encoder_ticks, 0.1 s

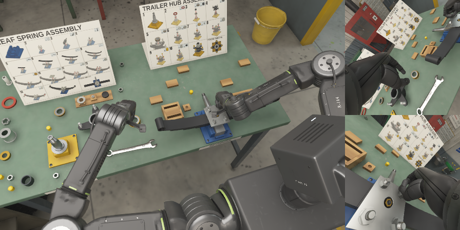R joints 101 25 -119 120 45 -78 116, 487 -54 95, 8 -2 -100, 99 -14 8, 0, tips 22 52 78, 16 42 90, 6 37 52, -8 36 47, -19 35 43. L joints 132 85 -122 124 88 -60 16, 455 310 231, 0 0 -100, -91 42 0, 6, tips 12 -26 104, 13 -52 105, 5 -36 63, -8 -34 56, -18 -33 50. Torso joints 712. Base. Camera 38 318 988, 45 -17 -88, -30 -95 3
3198,2334,697,3417,2558,1157,3363,0,22,52,78,16,42,90,6,37,52,-8,36,47,-19,35,43,3555,3012,655,3457,3055,1365,2227,6,12,-26,104,13,-52,105,5,-36,63,-8,-34,56,-18,-33,50,712,0,0,2048

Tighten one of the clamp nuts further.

3227,2295,669,3416,2614,1115,3468,0,19,53,79,21,21,71,5,37,52,-9,35,47,-19,35,43,3560,3013,659,3462,3056,1358,2232,6,12,-26,105,12,-52,105,5,-36,62,-8,-34,55,-17,-33,50,710,0,0,2048
